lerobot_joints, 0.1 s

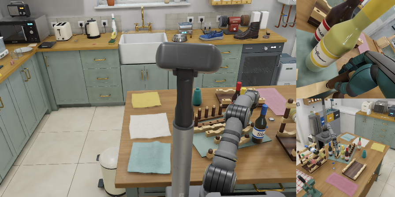R joints 27 49 -6 60 2 34 3, 607 -318 92, 1 -1 -100, 83 -56 1, 15, tips 13 25 104, 20 52 105, 6 53 105. Torso joints 579. Base. Camera -539 232 908, 86 2 -51, 0 -100 -4
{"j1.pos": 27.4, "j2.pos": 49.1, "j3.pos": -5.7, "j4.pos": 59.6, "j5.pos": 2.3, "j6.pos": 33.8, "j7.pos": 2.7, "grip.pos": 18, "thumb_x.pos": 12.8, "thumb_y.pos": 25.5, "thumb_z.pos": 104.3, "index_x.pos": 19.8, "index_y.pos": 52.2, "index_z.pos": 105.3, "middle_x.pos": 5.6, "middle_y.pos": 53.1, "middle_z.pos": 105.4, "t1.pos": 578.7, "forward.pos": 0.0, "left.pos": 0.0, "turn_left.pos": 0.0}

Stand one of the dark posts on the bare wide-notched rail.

{"j1.pos": 27.5, "j2.pos": 49.5, "j3.pos": -5.7, "j4.pos": 59.8, "j5.pos": 2.3, "j6.pos": 33.3, "j7.pos": 2.7, "grip.pos": 1, "thumb_x.pos": 12.9, "thumb_y.pos": 35.1, "thumb_z.pos": 101.9, "index_x.pos": 19.0, "index_y.pos": 48.3, "index_z.pos": 104.2, "middle_x.pos": 5.4, "middle_y.pos": 47.1, "middle_z.pos": 103.2, "t1.pos": 578.7, "forward.pos": 0.1, "left.pos": 0.0, "turn_left.pos": 0.0}
